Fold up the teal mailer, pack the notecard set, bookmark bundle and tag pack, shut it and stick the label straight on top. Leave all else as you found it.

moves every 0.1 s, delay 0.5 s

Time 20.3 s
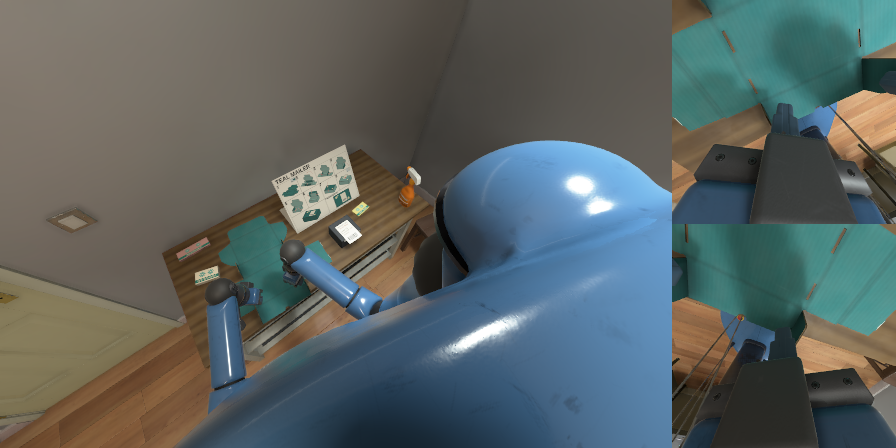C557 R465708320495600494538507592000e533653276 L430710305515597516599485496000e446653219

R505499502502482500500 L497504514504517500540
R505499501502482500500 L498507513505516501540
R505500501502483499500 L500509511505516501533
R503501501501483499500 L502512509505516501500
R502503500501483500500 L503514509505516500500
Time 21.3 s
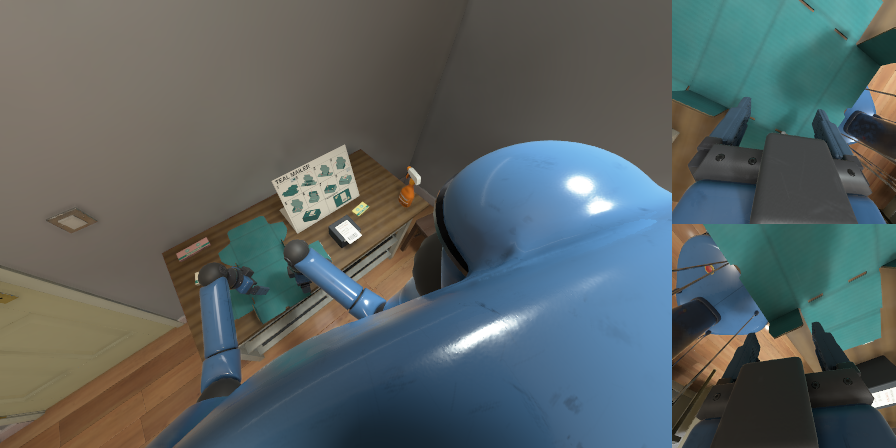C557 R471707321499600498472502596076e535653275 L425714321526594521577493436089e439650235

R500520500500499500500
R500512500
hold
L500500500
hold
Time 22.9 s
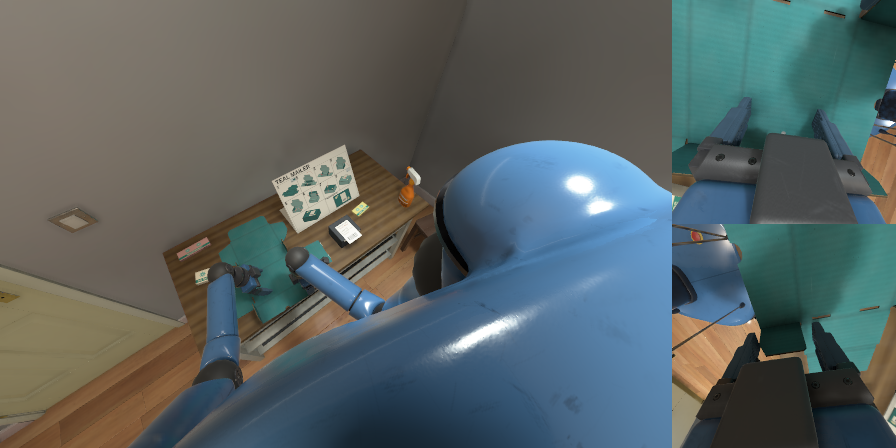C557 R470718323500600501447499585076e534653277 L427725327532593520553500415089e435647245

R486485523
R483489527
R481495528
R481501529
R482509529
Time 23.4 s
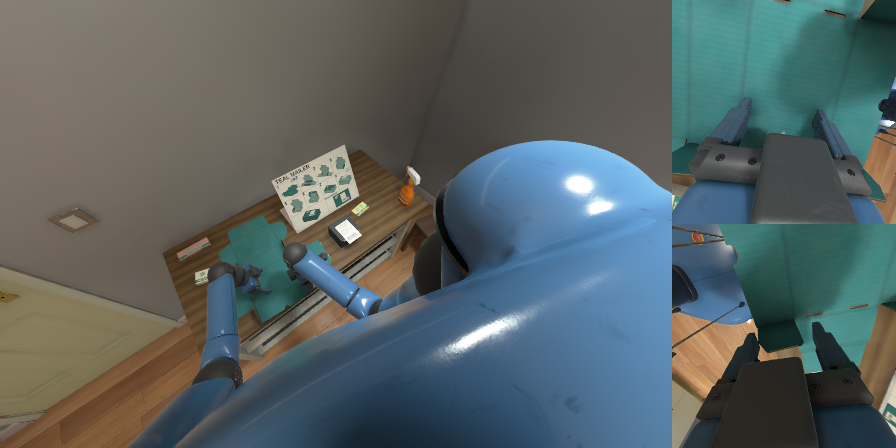C557 R468714326500600500447500585077e531653278 L427724327531593520553500415089e435647245

R484514526
R491517517
R497515507
R505510495
R511504485
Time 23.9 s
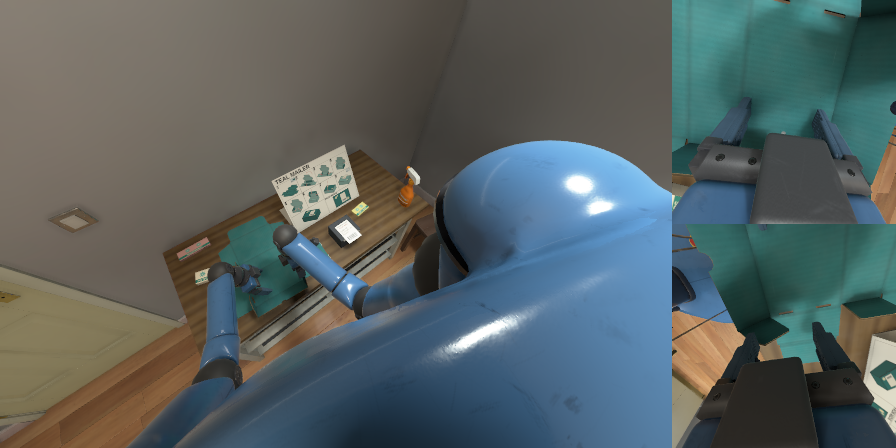C557 R461707337501600499447501585077e521651288 L426725327531593520553500415089e435647245

R517503475
R519504469
R509509465
R497513463
R488516465
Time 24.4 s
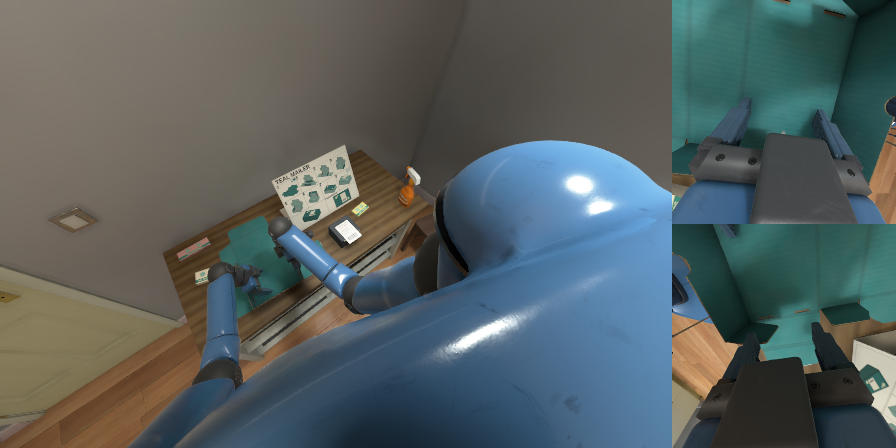C557 R457708343501600499447501585075e516649292 L427724327532593520553500415089e435647245

R483519471
R484524481
R487527490
R490525495
R491521497
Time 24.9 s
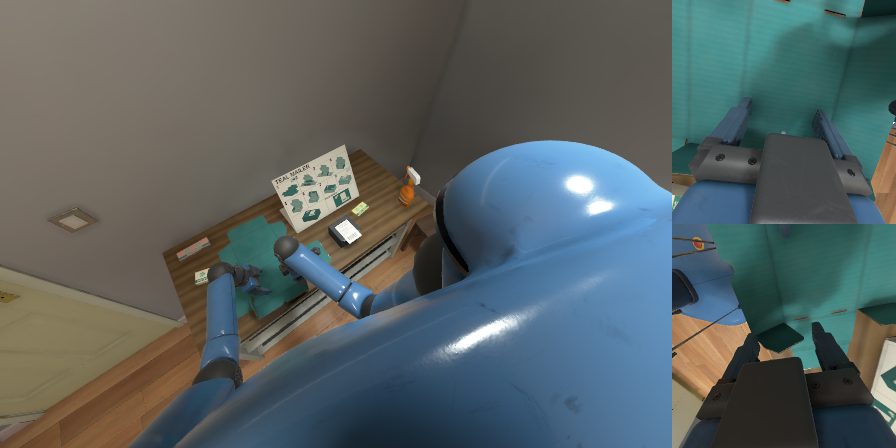C557 R462709325500600500447500585076e528652280 L427724327531593520553500415089e435647244

R495513499
hold
hold
hold
R499501502
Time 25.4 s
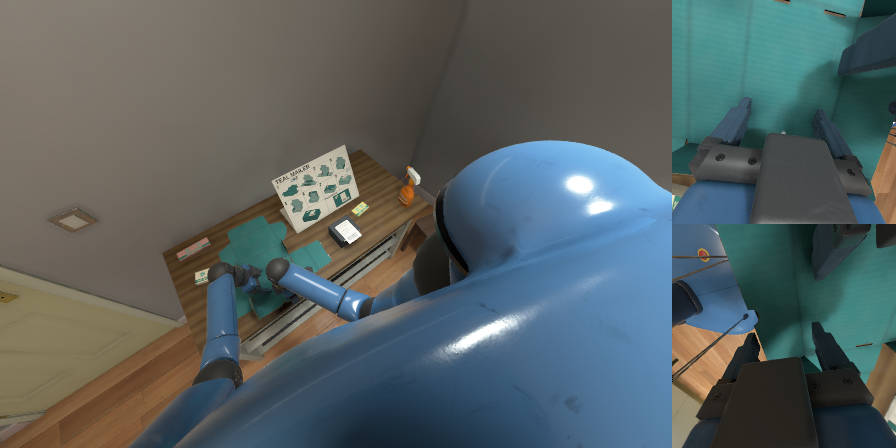C557 R455722315500600501447499585076e526652280 L427724327531593520553500415089e435647244

R498501503
R497502504
R498502504
R499502503
hold
hold
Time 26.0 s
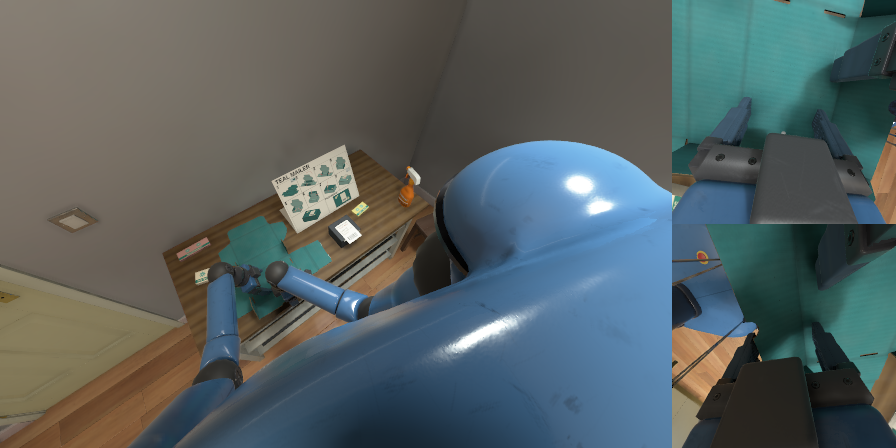C557 R454725314500600501447499585076e525652280 L427724327531593520553500415089e435647244

R497496507
R495491512
R492489515500499500500
R491489517
R489492520
R489497521
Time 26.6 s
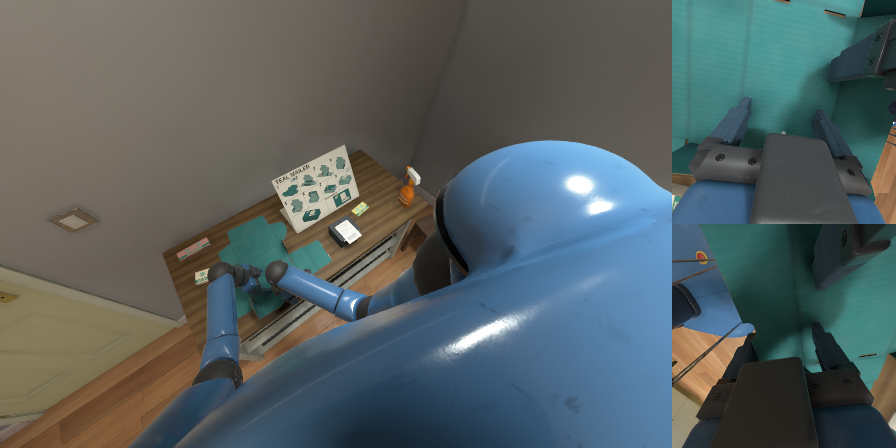C557 R454725315500600501447499585076e524652280 L427724327531593520553500415089e435647244

R490503518500500500500
R491508514
R492511512
R494513510
R495514508
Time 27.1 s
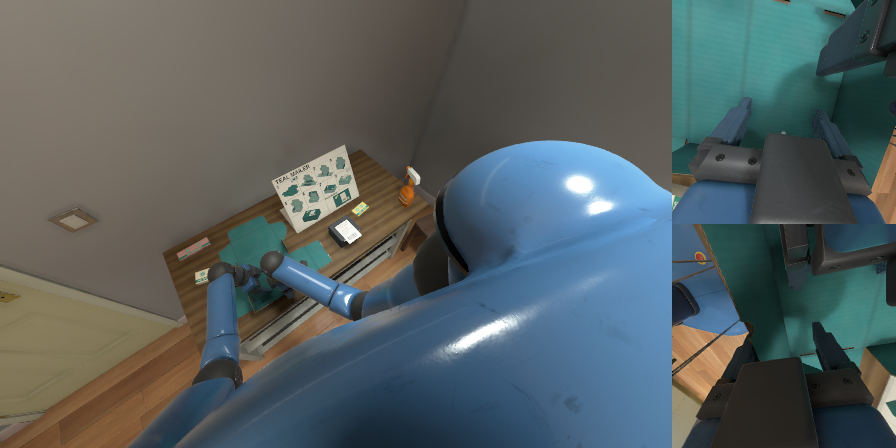C557 R450719321500600500446500584077e520651284 L427724327532593520553500415089e435647245

R497514506
R498515504
R498514503
R498510503
hold
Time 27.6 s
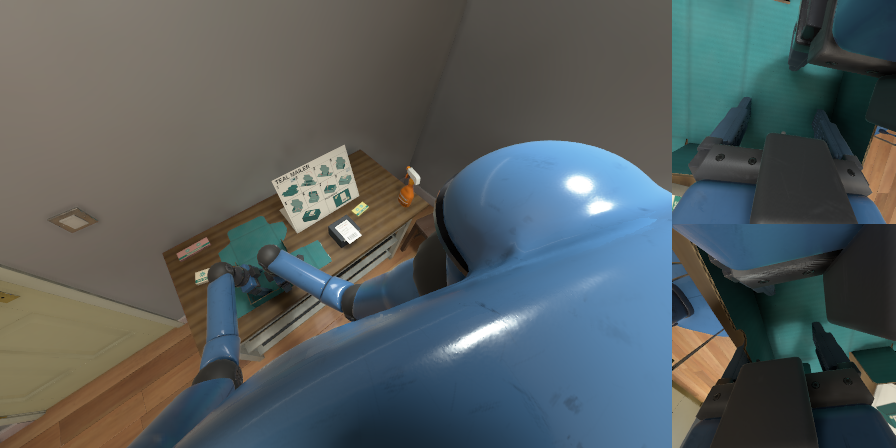C557 R447722327500600500447500585077e514649287 L427724327531593520553500415089e435647245

hold
L501505499499500502500
L498495498498500504488
L495484498497500505500
L490475500496500506500
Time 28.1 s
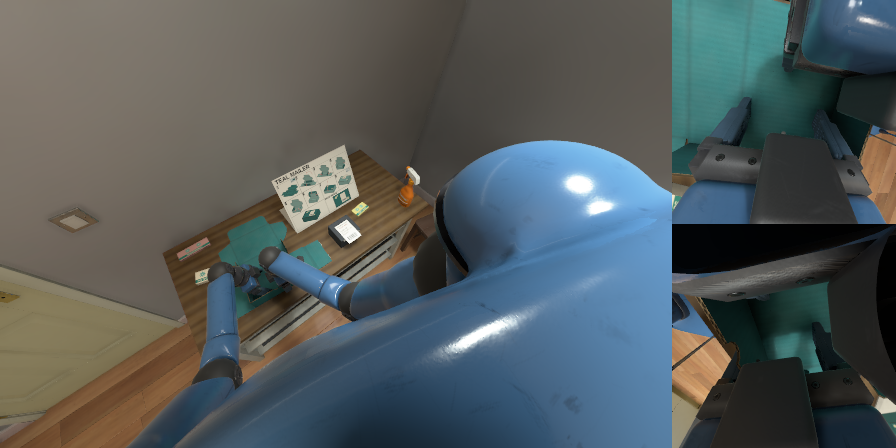C557 R446726328499600501447499585077e512649289 L426725328531593520553500415089e435647246

L480474503495500507500
L470475508494500508500
L463478514493500509500
L460481517493501510500
L461488520493501510500
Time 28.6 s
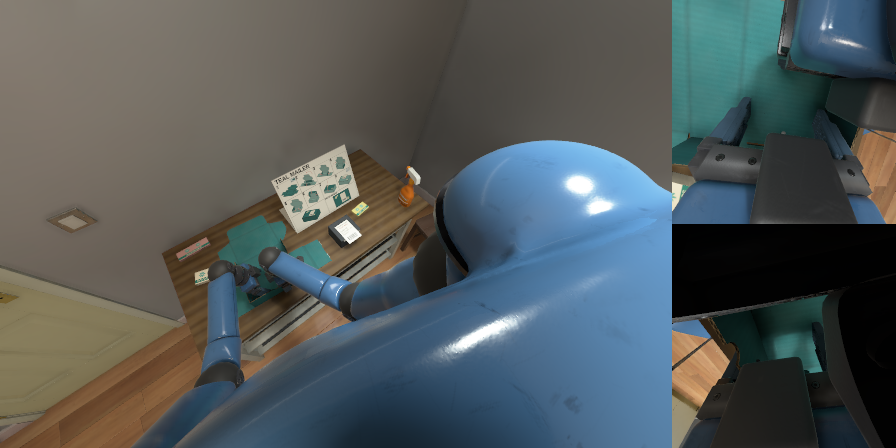C557 R446726328499600502447498585076e513649287 L426721325526595517553500415089e437648242

L466497523494500509500
L475506519496500507500
L485512512498500504500
L493518505
L497522502
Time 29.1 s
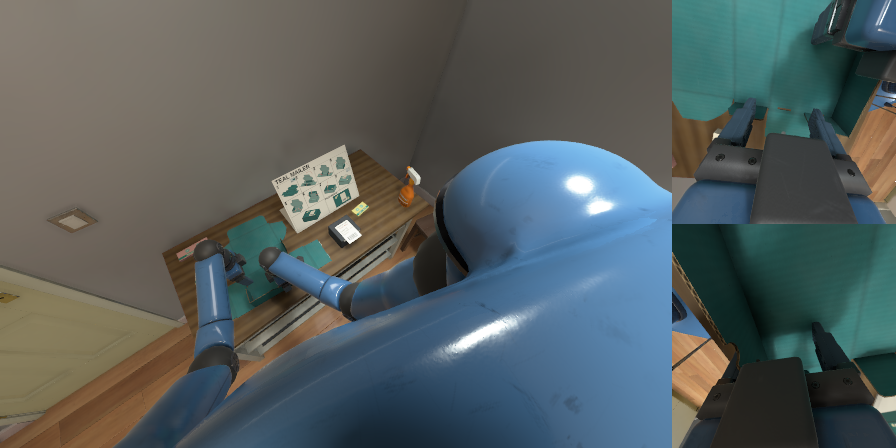C557 R446726328499600502447498585076e514649287 L410707330511599507553500415077e432643252

L499522501
L500520501
L502513498
L503504495
L503500495
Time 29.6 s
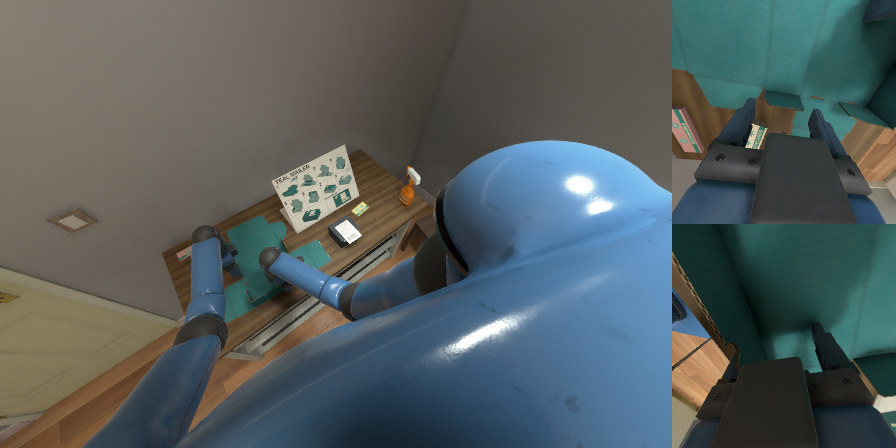C557 R446726328499600502447497585076e513649287 L399711338500600500553500415077e427634265

L502498497
L503496496
L504493494
L506489490
L510487484
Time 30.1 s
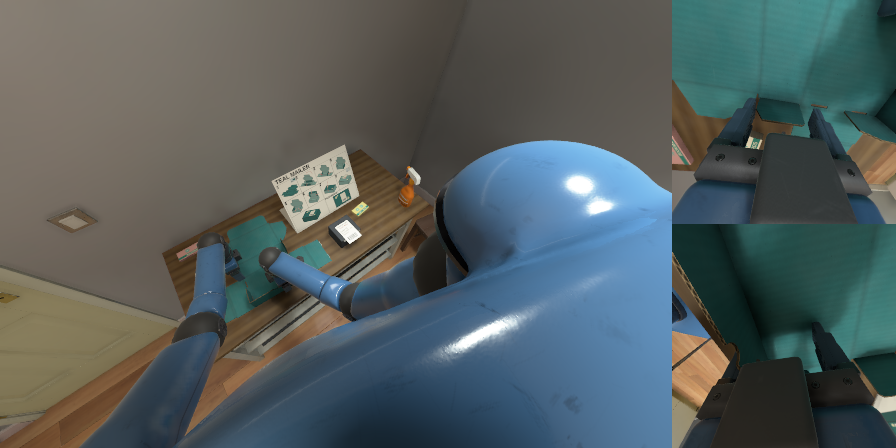C557 R446726328499600502447497585076e513649287 L400718336500600501553501415077e427634266

L513488479498500499500
L515493474
L516499473
L517505472496500498489
L517512472496500498500
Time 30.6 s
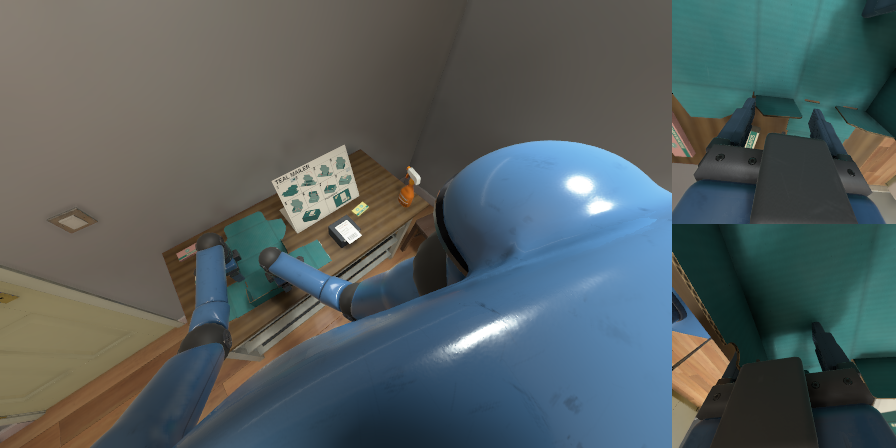C557 R446726328499600502447497585076e514649287 L401713334499600502553502415078e429638260

L515517474
L510519483
L505518495
L505517502
L508518505
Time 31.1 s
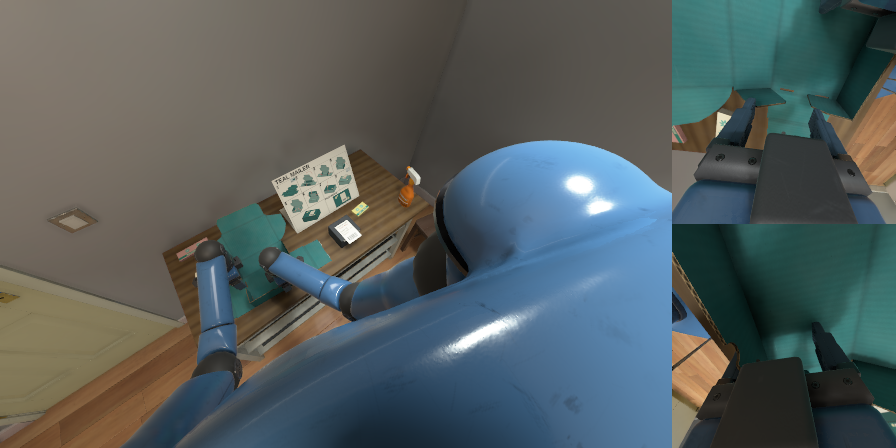C557 R446726328499600502447497585076e513649288 L408706323498600504553504415078e435646246

L505518504
hold
L498516499
hold
hold
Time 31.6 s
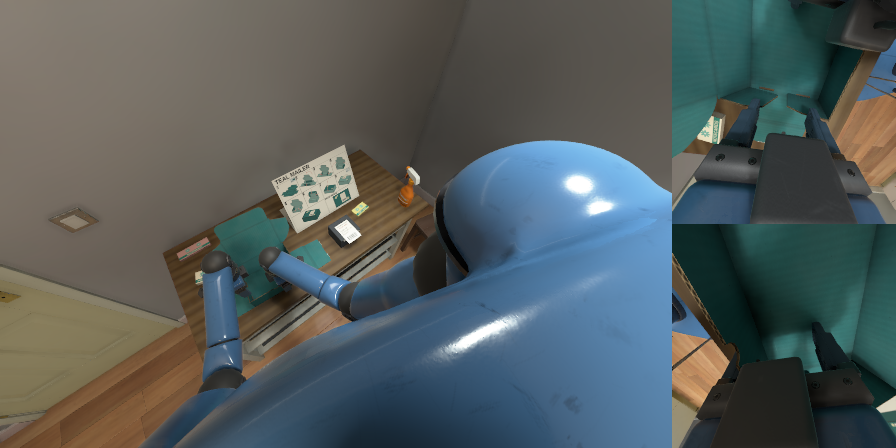C557 R445726329498600502447497585076e512649289 L413708318498600504553504416066e438649241

L496516498
L494515495
L493515493494500497480
L494515492493499497500
L495516493493498497500
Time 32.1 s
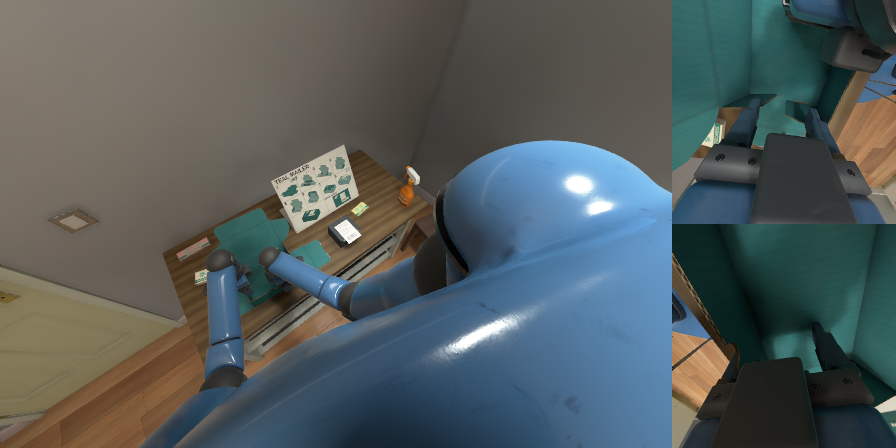C557 R445726329498600502447497585076e512649289 L415709319498600504553505415066e438649241

L496517495493499497500
L498513498494499497500
L498513499
L498514500
L501514502499500500500
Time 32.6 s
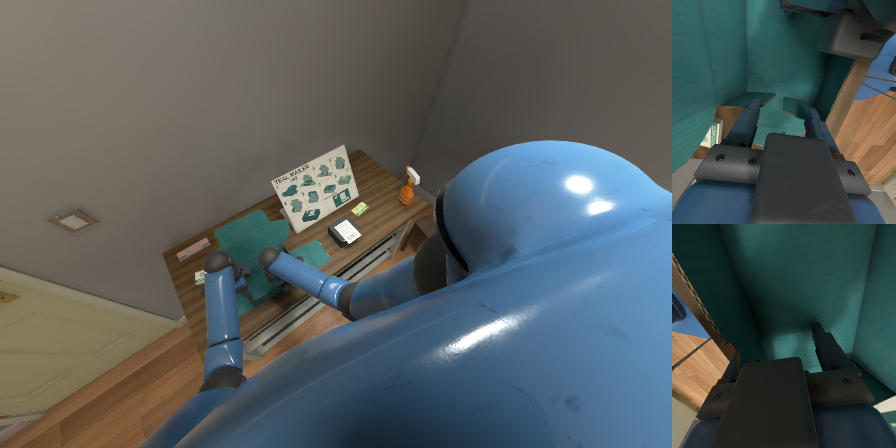C557 R445726328498600502447497585076e512649288 L414709317500600502552502415057e438649240

L504514504
hold
hold
L502513502
hold
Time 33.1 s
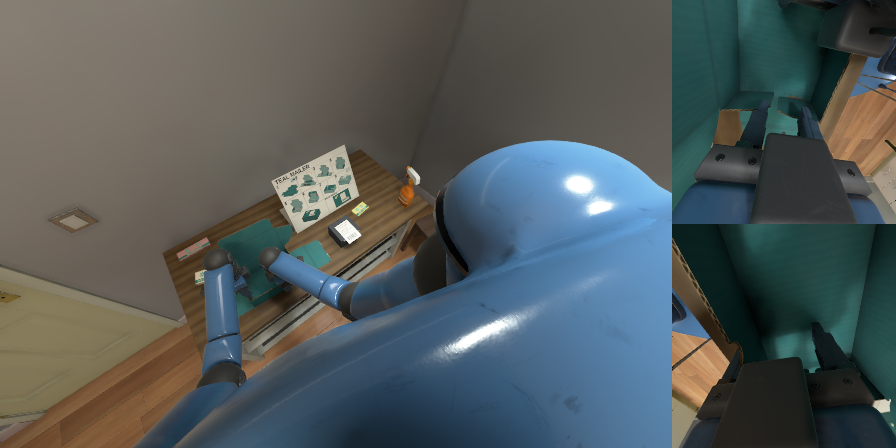C557 R445726329498600502447497585075e512649288 L415710316503600496553495415044e437648243

hold
hold
hold
R501497499
R501484499
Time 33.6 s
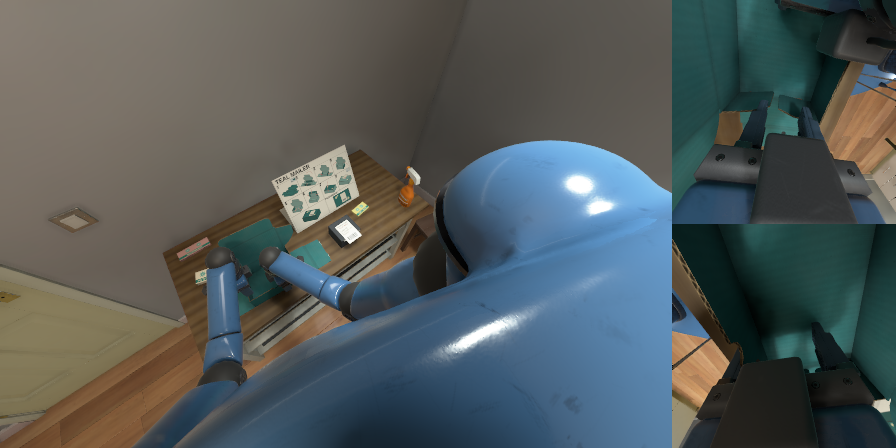C557 R446726329499600502447497585075e513649288 L416710317502600495553495415045e438647244

R499469501
R499461502499500499470
R502462504499501499500
R505469506499504499500
R509482510499510500500
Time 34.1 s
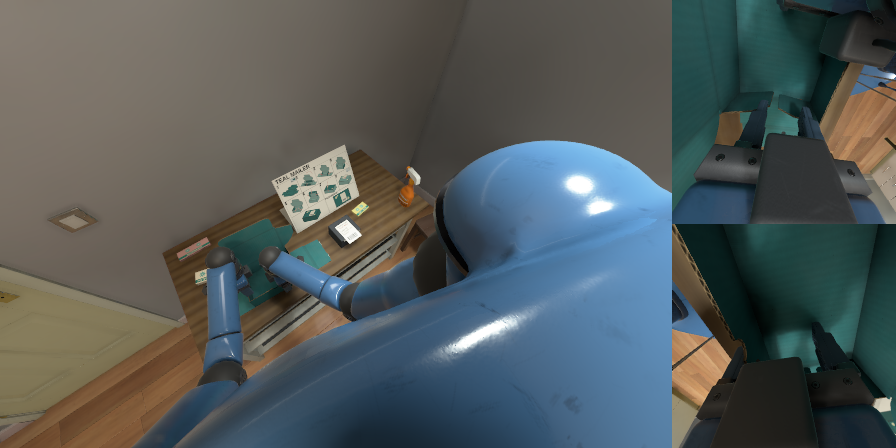C557 R446725328499600502447498585076e514649288 L416710316502600495552495415045e438647244

R513493514499516500500
R516499516498518500500
R517501516498519500500
R518503517499519500500
R518503517499519500500
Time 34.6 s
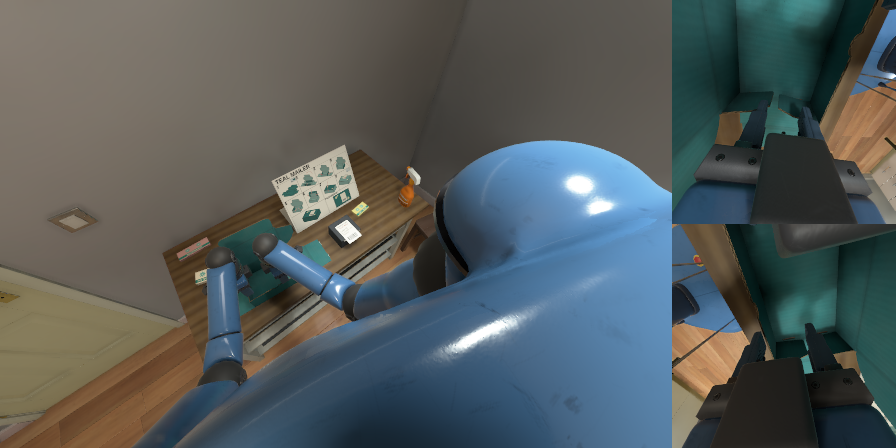C557 R448705329500600501450499587051e516650287 L416710316502600495552495415045e438647244

R517502517499519500500
R517502517499518499500
R518502517499518499500
R518502517499519500500
R517504517499519500500
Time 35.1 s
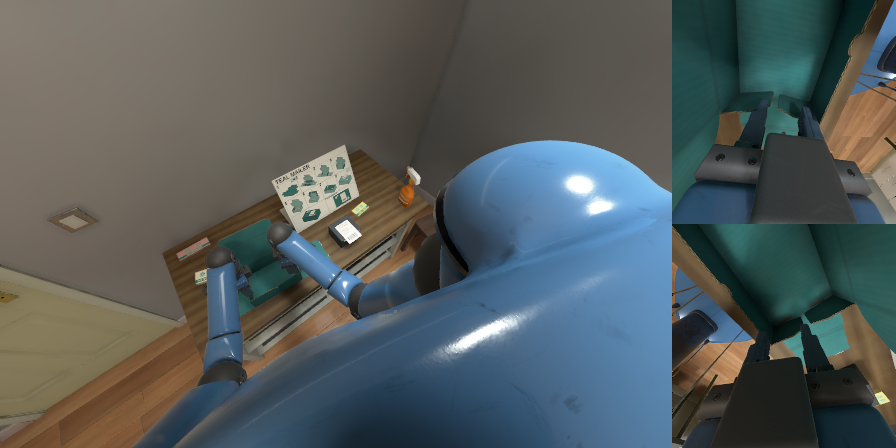C557 R458704337499600499483501599046e520650288 L416710316502600495552494415045e438647244

R516506517499518500500
R514509516499519500500
R512512515499519500500
R511515515499518500500
R511518515499518500500
